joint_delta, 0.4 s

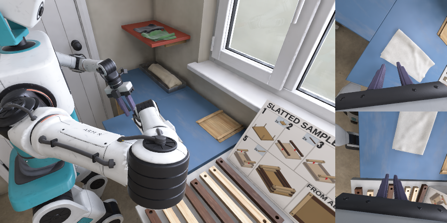R joints 104 60 -125 132 -113 70 -12, 368 -263 841, 18 -8 -98, 98 -1 19, 17. L joints 44 39 -63 128 -129 90 117, 376 88 831, 22 -23 -95, 65 -70 31, 40. Torso joints 354. Base. Camera 147 -648 1452, 40 66 -63, 85 -52 -1

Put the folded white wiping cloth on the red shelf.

R540563512459592516367500 L572406465380552532362511 B500500500
